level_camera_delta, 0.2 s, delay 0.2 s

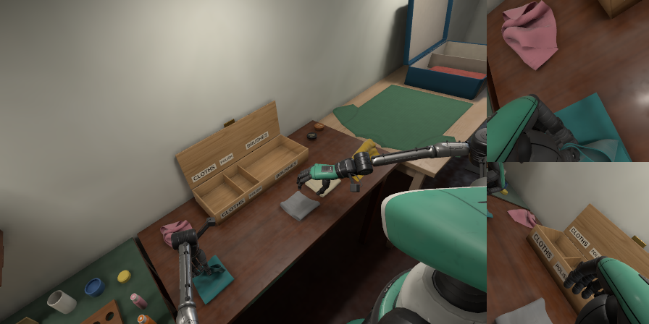R 147 748 660, -37 92 11, -89 -38 25, 60, tips 15 10 124, 21 84 125, 4 84 125, -13 85 122, -27 87 109. L -258 839 410, 36 87 -33, 65 -48 -59, 0, tips 14 -37 125, 18 -51 126, 5 -48 126, -12 -47 122, -27 -49 109. Base. Camera 1692, -10 65 75, 99 15 0

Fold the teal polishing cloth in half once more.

R500500500500500500501t500500500i500500500m500500500r500500500l500500500 L514475482505476507500t504475490i502515493m500508495r500500500l500500500 B500500500
